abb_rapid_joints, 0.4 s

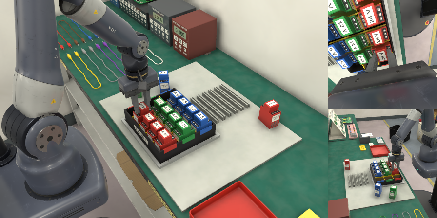R joints -19 26 114 0 40 107, 369 104 106, 0 -1 -100, -100 -3 0, 27. Torso joints 511. Base. Camera 81 -622 756, 34 68 -65, 86 -50 -7
MoveAbsJ [-18.7,26.1,114.0,-0.4,40.0,107.3], vmax, fine, tool0;
g_MoveTo 27.4;
Set_torso [510.9];
Set_base [0.0,0.0,0.0];

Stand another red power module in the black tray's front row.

MoveAbsJ [-18.8,28.4,114.6,-0.6,37.0,107.5], vmax, fine, tool0;
g_MoveTo 43.4;
Set_base [-0.1,0.0,0.0];
